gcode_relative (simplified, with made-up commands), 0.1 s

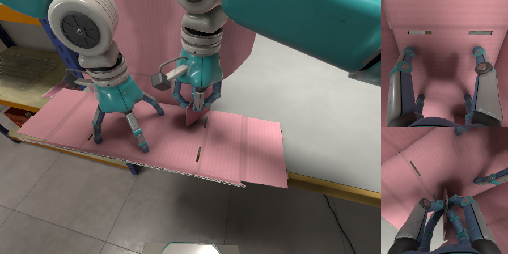R 419 -4 834, -1 4 -100, 100 9 0, 1, tips 0 -4 120, 11 0 119, 0 10 119, -8 0 117. L 399 139 792, 0 0 -100, 83 56 0, 126, tips 0 73 123, 73 0 123, 0 -73 123, -72 0 123. Base. Head 1 51. Camera 150 1 1095, 63 2 -78, 2 -100 0

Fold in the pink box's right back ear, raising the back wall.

T1 G91 G1 X1.2 Y-1.0 Z-4.1 A0.0 B0.0 C0.0 S0.0
T1 M100 (thumb) 0.0 11.0 -9.0
T1 M100 (index) -15.0 0.0 -13.0
T1 M100 (middle) 0.0 -16.0 -13.0
T1 M100 (ring) 15.0 0.0 -13.0
T2 G91 G1 X0.2 Y1.0 Z23.9 A0.0 B0.0 C0.0 S121.0
